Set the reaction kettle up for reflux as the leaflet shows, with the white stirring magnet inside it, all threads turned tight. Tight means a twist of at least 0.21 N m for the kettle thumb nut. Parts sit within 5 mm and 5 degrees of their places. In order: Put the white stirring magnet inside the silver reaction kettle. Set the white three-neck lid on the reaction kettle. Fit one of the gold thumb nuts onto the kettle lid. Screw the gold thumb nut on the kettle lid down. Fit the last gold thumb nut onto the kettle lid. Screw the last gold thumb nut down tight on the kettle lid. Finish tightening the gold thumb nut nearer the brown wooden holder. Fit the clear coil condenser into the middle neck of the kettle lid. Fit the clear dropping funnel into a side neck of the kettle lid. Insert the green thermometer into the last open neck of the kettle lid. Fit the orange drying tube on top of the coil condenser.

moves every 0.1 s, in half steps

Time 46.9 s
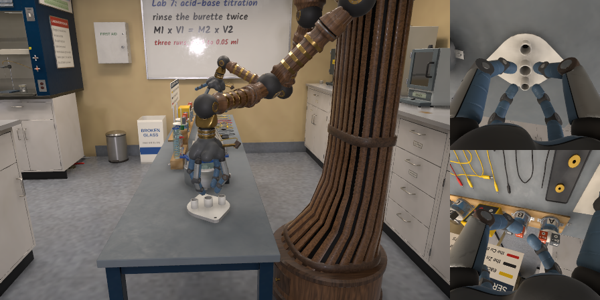C516 R475571785466591525435497424018t500481663i646500657m500519663r354500657e590547736 L484608510500600500588500453050t500535679i534500679m500466679r466500679e548528592

hold
hold
hold
Rt500498501i500500501m500501501r501500501
Rt500484510i493500506m500515510r507500506
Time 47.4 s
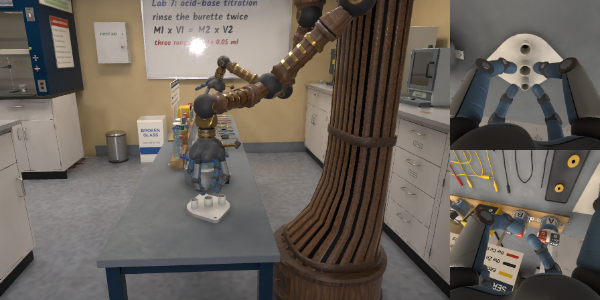C516 R475571785466591525435497424019t500481663i646500657m500519664r354500658e590547736 L484608510500600500588500453050t500535679i534500679m500466679r466500679e548528592

Rt500458519i481500514m500539517r519500513
Rt500433517i472500518m500574516r529500518
Rt500431505i479500512m500573506r528500515
Rt500452496i489500504m500551497
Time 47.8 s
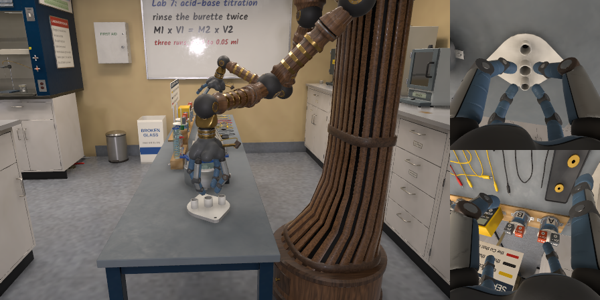C516 R475571785466591525435497424130t500425684i619500677m500574684r377500673e590547736 L484608510500600500588500453050t500535679i534500679m500466679r466500679e548528592

Ri497500499
Ri497500499
Ri499500499
Rr501500500 L501510499t500499500i499500500m500501500r501500500
